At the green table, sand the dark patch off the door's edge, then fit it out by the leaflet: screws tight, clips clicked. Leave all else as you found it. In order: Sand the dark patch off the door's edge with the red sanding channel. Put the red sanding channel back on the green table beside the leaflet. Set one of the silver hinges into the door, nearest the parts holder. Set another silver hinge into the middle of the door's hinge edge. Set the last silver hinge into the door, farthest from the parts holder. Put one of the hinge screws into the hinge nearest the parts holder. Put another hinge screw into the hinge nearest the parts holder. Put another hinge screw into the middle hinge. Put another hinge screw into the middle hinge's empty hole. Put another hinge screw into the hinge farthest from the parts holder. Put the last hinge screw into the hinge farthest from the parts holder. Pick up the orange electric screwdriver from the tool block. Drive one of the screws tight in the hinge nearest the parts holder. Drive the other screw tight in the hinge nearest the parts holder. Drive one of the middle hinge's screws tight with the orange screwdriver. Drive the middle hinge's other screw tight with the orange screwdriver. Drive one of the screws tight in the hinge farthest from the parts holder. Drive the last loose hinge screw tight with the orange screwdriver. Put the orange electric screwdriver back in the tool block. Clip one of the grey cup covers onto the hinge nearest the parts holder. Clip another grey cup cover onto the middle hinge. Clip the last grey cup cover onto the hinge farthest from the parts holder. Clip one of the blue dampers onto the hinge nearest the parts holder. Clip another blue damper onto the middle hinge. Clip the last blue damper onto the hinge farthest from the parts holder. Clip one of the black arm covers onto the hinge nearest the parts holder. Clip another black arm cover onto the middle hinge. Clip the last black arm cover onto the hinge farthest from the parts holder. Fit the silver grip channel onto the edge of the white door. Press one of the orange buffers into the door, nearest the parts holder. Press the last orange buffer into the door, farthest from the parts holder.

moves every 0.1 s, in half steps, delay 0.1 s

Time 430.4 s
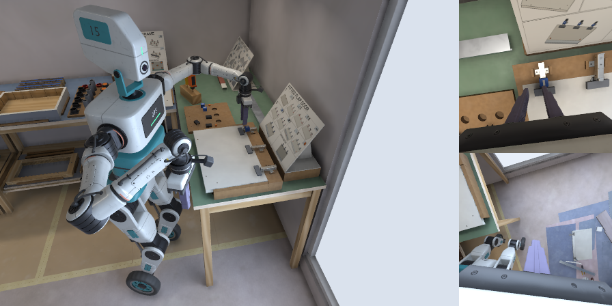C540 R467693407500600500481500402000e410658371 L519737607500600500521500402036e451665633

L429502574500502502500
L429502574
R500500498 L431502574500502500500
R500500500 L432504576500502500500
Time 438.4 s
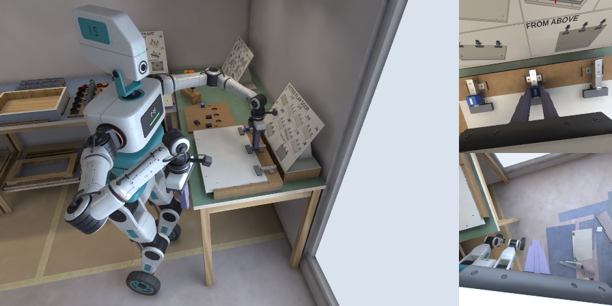C540 R466692406501600500481500402000e410658371 L538744554500600500522500402024e482669602

hold
hold
L502520498
L502504498
L502500498
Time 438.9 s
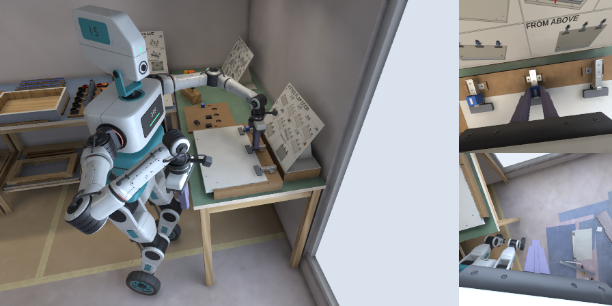C540 R467693406500600500481500402000e410658371 L538744554500600500522500402024e482669602

L502500500500500500512
hold
hold
hold
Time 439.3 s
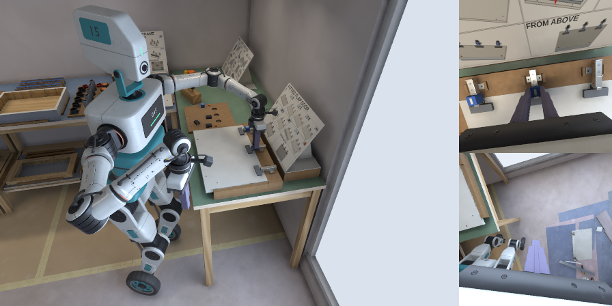C540 R467692406500600500481500402000e410658371 L539744554500600500522500402036e482669602

hold
hold
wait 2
L498480500
L494460505500500500503
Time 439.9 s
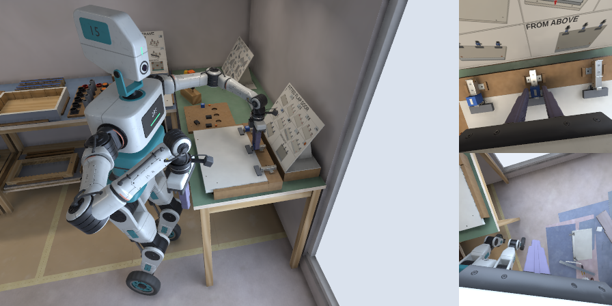C540 R467692406500600500481500402000e410658371 L538743554500600500522500402036e482668602

L479464532
L460482561500502500500
L450494580500504500500
L447498586
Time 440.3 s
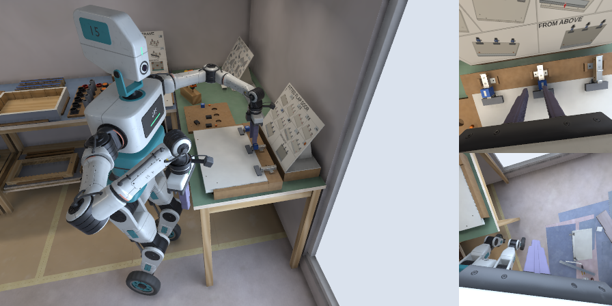C540 R467693406500600500481500402000e410658371 L532737563501600500521500402039e474666614

L443500587500504502500
L443500587
L443502589500504502500
L443502589
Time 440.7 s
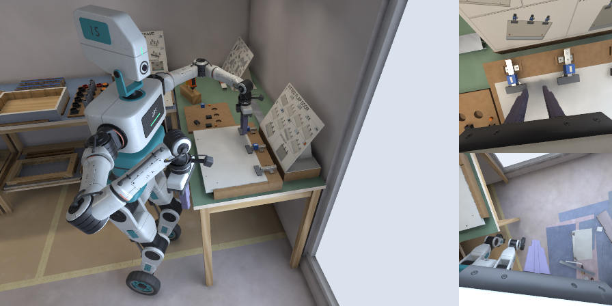C540 R467693406500600500481500402000e410658371 L520737583501600500518500402039e457666629

L443502587500502502500
L443502587500504502500
L443502589
L443502589500502500500
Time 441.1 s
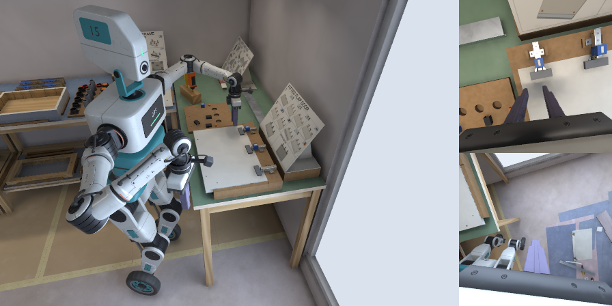C540 R467693406500600500481500402000e410658371 L507737602500600500516500401039e438665638

L445504586500504500500
L445504586
L443506589500502502500
Re502500500 L443506589500504502500e430500505
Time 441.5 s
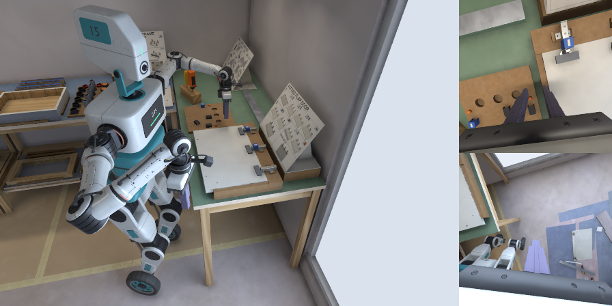C540 R467693406500600500481500402000e410658371 L495738622500600500513500401039e420663642

L445506586
L445508586502502500500
L443508589502504500500
L443508589
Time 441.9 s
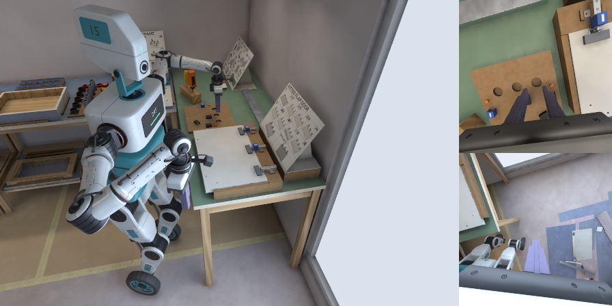C540 R467692406500600500481500402000e410658371 L482740642500600500511500401039e406662642

L443508587500502502500
L445508586500504502500e463504494
L445508588
L445510586502502500500
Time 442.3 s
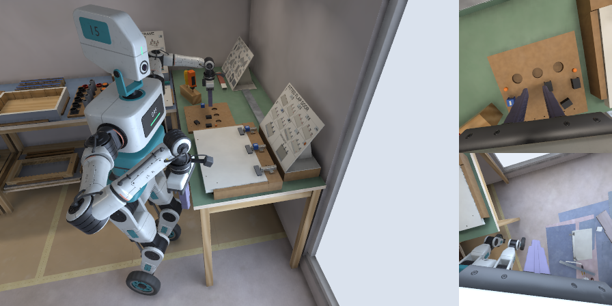C540 R467693406500600500481500402000e410658371 L470741661500600499508499400039e398662641

L448510578502504500500
L459512567
L472520543
L488524519e502510502
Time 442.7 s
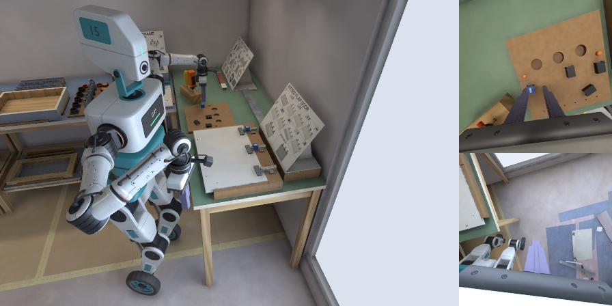C540 R467692406500600500481500402000e410658371 L459744678500600500507500400039e396662640

L497516508
hold
hold
hold
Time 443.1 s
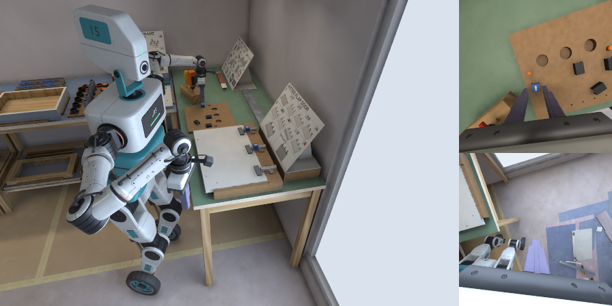C540 R467692406500600500481500402000e410658371 L458747679500600500506500400039e396663640

L500518498500502500500
L500536498
L502538500
L500532500500502500500
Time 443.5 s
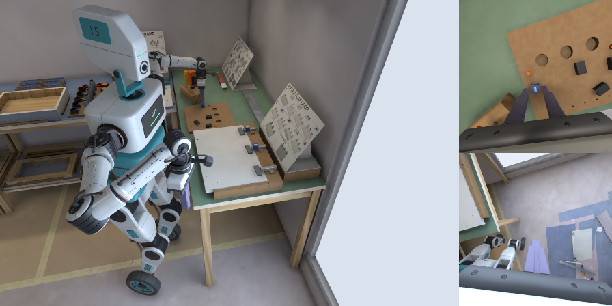C540 R467692406500600500481500402000e410658371 L458753679500600500506500400039e398664640

L500518500
hold
L500500500
L500500500500500500461
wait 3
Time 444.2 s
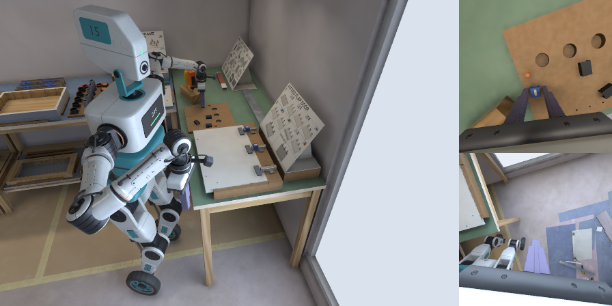C540 R467693406500600500481500402000e410658371 L458755679500600500505500400039e398664641

hold
hold
hold
hold
L500478500
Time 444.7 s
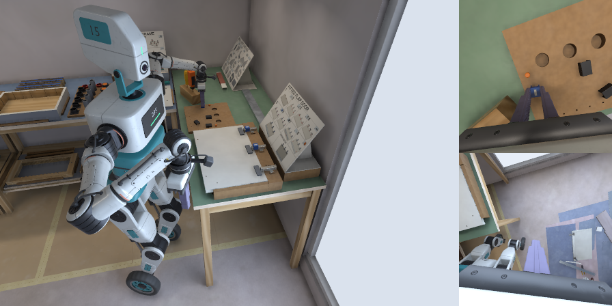C540 R467693406500600500481500402000e410658371 L458755679500600500505500400024e398664641

L502456498
L506438485500498500500e483494496
L517432466e485494496
L532454440e494496499
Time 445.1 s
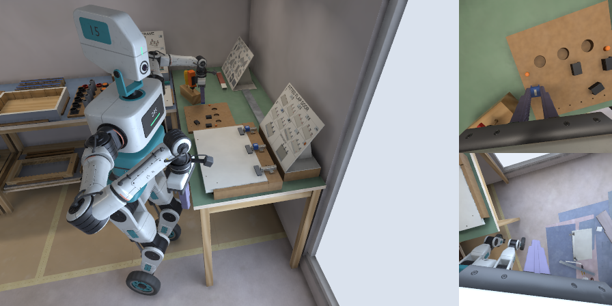C540 R467693406500600500481500402000e410658371 L460743675500600500505500400024e395662640

L544480419500498502500
L551490410
L549494408498498500500
L551494408498496498500
